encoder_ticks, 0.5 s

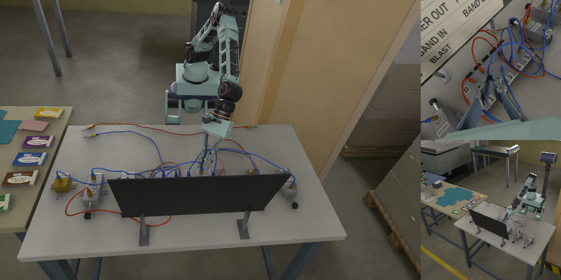R joints -22 37 -21 85 -18 32 55, 719 -17 1040, 49 -31 -81, -56 -83 -2, 11. Torso joints 372. Base. Camera 1406 -137 1809, -72 14 -68, 11 99 9
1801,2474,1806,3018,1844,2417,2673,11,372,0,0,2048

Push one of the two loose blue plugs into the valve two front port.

1798,2494,1802,3027,1843,2392,2685,0,372,0,0,2048
